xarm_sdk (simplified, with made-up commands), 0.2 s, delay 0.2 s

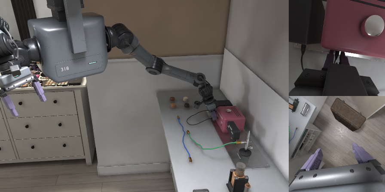R 357 -278 539, 23 17 -96, 30 -95 -10, 94. L 236 778 55, 17 30 -94, 88 -48 0, 22. Base. Camera 1224 -345 962, -76 46 -46, 53 85 -3
right.set_servo_cartesian([357.1, -277.5, 538.5, -174.2, -15.6, 16.1])
right.set_gripper_position(850)
left.set_servo_cartesian([236.4, 778.3, 54.6, 180.0, -20.2, 61.4])
left.set_gripper_position(196)
base.move(0.0, 0.0, 0.0)

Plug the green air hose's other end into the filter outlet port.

right.set_servo_cartesian([357.2, -277.5, 538.6, -174.2, -15.6, 16.1])
left.set_servo_cartesian([231.5, 763.5, 74.4, 180.0, -20.3, 67.7])
left.set_gripper_position(377)
base.move(0.1, 0.1, 0.0)
